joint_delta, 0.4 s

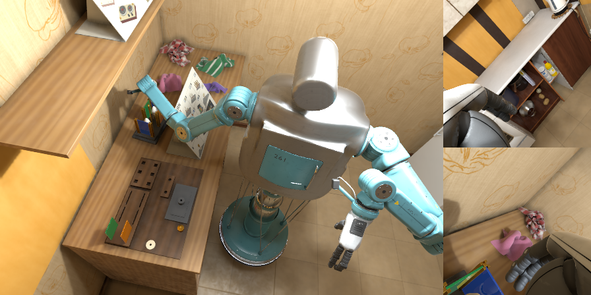R joints 6 35 114 79 -46 -80 41, -176 -736 213, -5 -1 -100, -94 -34 5, 20, tips 15 29 124, 23 65 125, 7 64 125. L joints 79 43 -50 137 66 -115 76, 376 171 473, 0 0 -100, -100 0 0, 96, tips 15 12 123, 21 -106 124, 4 -106 125. Torso joints 463. Base. Camera 722 -114 1271, -56 -14 -82, -33 94 7

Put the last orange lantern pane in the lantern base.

R560404414682583459334499t500500500i500500500m500500500 L499501500500500501500500 B500500500
